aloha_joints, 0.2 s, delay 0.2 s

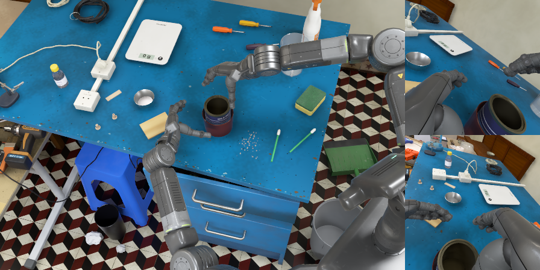R joints -52 147 53 86 -85 38 -115, 632 -139 1065, 9 33 -94, 100 -6 7, 96, tips 15 -12 123, 21 106 124, 4 106 125, -13 107 122, -28 104 102. L joints 68 13 -46 58 93 -48 27, 652 -57 1003, -22 -88 -43, -97 24 0, 96, tips 15 28 114, 21 -121 114, 4 -122 116, -13 -123 111, -28 -118 92. Torso joints 262. Camera 32 444 2104, 43 -35 -83, -72 -69 -7
[1.194, 0.218, -0.810, 1.004, 1.628, -0.838, 0.466, 1.00, 0.015, 0.028, 0.114, 0.021, -0.121, 0.114, 0.004, -0.122, 0.116, -0.013, -0.123, 0.111, -0.028, -0.118, 0.092, -0.899, 2.563, 0.931, 1.504, -1.489, 0.663, -2.015, 1.00, 0.015, -0.012, 0.123, 0.021, 0.106, 0.124, 0.004, 0.106, 0.125, -0.013, 0.107, 0.122, -0.028, 0.104, 0.102, 0.262]

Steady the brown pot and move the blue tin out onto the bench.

[1.175, 0.205, -0.800, 0.994, 1.642, -0.823, 0.443, 1.00, 0.015, 0.029, 0.114, 0.021, -0.121, 0.114, 0.004, -0.122, 0.116, -0.013, -0.124, 0.110, -0.029, -0.118, 0.091, -0.929, 2.557, 0.950, 1.509, -1.538, 0.653, -1.980, 1.00, 0.015, -0.012, 0.123, 0.021, 0.106, 0.124, 0.004, 0.106, 0.125, -0.013, 0.107, 0.122, -0.028, 0.104, 0.102, 0.263]
